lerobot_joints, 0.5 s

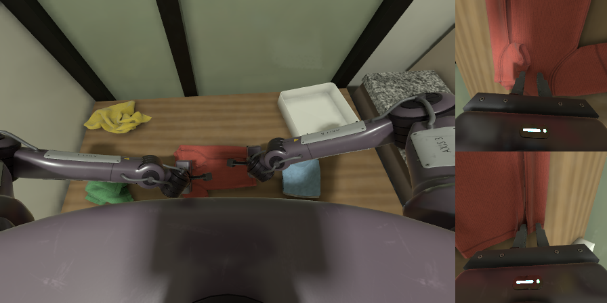R joints 70 32 -124 107 -26 -57 49, 427 -92 30, 56 3 -83, 83 5 56, 19. L joints 59 50 -115 118 -22 -60 35, 357 149 32, 46 -1 -89, -89 0 -46, 24. Torso joints 813. Base. Head 0 64. Camera 117 1 722, 43 0 -90, 0 -100 0
{"right_j1.pos": 70.5, "right_j2.pos": 31.8, "right_j3.pos": -123.9, "right_j4.pos": 106.7, "right_j5.pos": -26.2, "right_j6.pos": -57.2, "right_j7.pos": 49.5, "right_grip.pos": 17, "left_j1.pos": 58.9, "left_j2.pos": 50.2, "left_j3.pos": -115.3, "left_j4.pos": 118.3, "left_j5.pos": -22.1, "left_j6.pos": -59.7, "left_j7.pos": 35.4, "left_grip.pos": 22, "t1.pos": 812.9, "forward.pos": 0.0, "left.pos": 0.0, "turn_left.pos": 0.0, "pan.pos": 0.1, "tilt.pos": 64.0}

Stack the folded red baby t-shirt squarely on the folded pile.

{"right_j1.pos": 68.1, "right_j2.pos": 35.4, "right_j3.pos": -108.2, "right_j4.pos": 113.0, "right_j5.pos": -58.8, "right_j6.pos": -46.0, "right_j7.pos": 65.9, "right_grip.pos": 22, "left_j1.pos": 47.4, "left_j2.pos": 43.8, "left_j3.pos": -88.8, "left_j4.pos": 120.6, "left_j5.pos": -75.8, "left_j6.pos": -56.2, "left_j7.pos": 81.5, "left_grip.pos": 22, "t1.pos": 812.3, "forward.pos": -0.1, "left.pos": -0.1, "turn_left.pos": 0.0, "pan.pos": 0.1, "tilt.pos": 64.0}
